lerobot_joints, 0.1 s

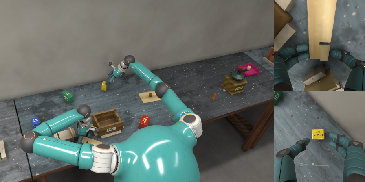R joints 99 32 -38 41 -106 73 -119, 759 -96 81, 35 42 -84, 77 -64 0, 49, tips 0 -34 146, 12 32 147, -12 32 147. L joints 82 73 -59 129 -95 89 -151, 392 204 2, 0 0 -100, -70 71 0, 48, tips 0 34 131, 12 -32 132, -12 -32 132. Torso joints 410. Base. Camera -531 525 1227, 63 -43 -65, -46 -88 12
{"right_j1.pos": 98.5, "right_j2.pos": 32.5, "right_j3.pos": -37.9, "right_j4.pos": 40.6, "right_j5.pos": -106.3, "right_j6.pos": 73.0, "right_j7.pos": -119.1, "right_grip.pos": 39, "right_thumb_x.pos": 0.0, "right_thumb_y.pos": -33.5, "right_thumb_z.pos": 145.6, "right_index_x.pos": 11.5, "right_index_y.pos": 32.4, "right_index_z.pos": 146.7, "right_middle_x.pos": -11.5, "right_middle_y.pos": 32.4, "right_middle_z.pos": 146.7, "left_j1.pos": 82.2, "left_j2.pos": 73.2, "left_j3.pos": -59.4, "left_j4.pos": 129.1, "left_j5.pos": -95.3, "left_j6.pos": 88.7, "left_j7.pos": -150.7, "left_grip.pos": 38, "left_thumb_x.pos": 0.0, "left_thumb_y.pos": 33.8, "left_thumb_z.pos": 130.9, "left_index_x.pos": 11.5, "left_index_y.pos": -31.8, "left_index_z.pos": 131.8, "left_middle_x.pos": -11.5, "left_middle_y.pos": -31.7, "left_middle_z.pos": 131.8, "t1.pos": 410.4, "forward.pos": 0.0, "left.pos": 0.0, "turn_left.pos": 0.0}

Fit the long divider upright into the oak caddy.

{"right_j1.pos": 98.6, "right_j2.pos": 32.4, "right_j3.pos": -37.9, "right_j4.pos": 40.4, "right_j5.pos": -106.3, "right_j6.pos": 73.1, "right_j7.pos": -119.1, "right_grip.pos": 39, "right_thumb_x.pos": 0.0, "right_thumb_y.pos": -33.8, "right_thumb_z.pos": 145.7, "right_index_x.pos": 11.5, "right_index_y.pos": 32.8, "right_index_z.pos": 146.7, "right_middle_x.pos": -11.5, "right_middle_y.pos": 32.8, "right_middle_z.pos": 146.7, "left_j1.pos": 81.7, "left_j2.pos": 73.1, "left_j3.pos": -59.6, "left_j4.pos": 129.1, "left_j5.pos": -96.0, "left_j6.pos": 88.2, "left_j7.pos": -150.7, "left_grip.pos": 33, "left_thumb_x.pos": 0.0, "left_thumb_y.pos": 30.9, "left_thumb_z.pos": 129.6, "left_index_x.pos": 11.5, "left_index_y.pos": -27.8, "left_index_z.pos": 130.8, "left_middle_x.pos": -11.5, "left_middle_y.pos": -27.7, "left_middle_z.pos": 130.8, "t1.pos": 410.4, "forward.pos": 0.0, "left.pos": 0.0, "turn_left.pos": 0.0}
